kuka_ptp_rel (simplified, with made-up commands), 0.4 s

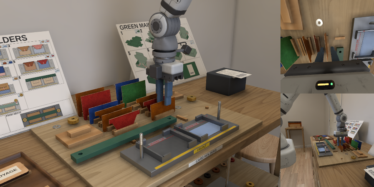R joints 4 34 114 0 32 98, 544 -29 890, 0 0 -100, -98 21 0, 22. Torso joints 524. Base. Camera 101 644 1191, 59 -74 -33, -79 -62 -2

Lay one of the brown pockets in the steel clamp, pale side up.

PTP_REL {A1 -0.01, A2 0.06, A3 -0.03, A4 -0.01, A5 -0.01, A6 0.01}
GRIP(0.4)
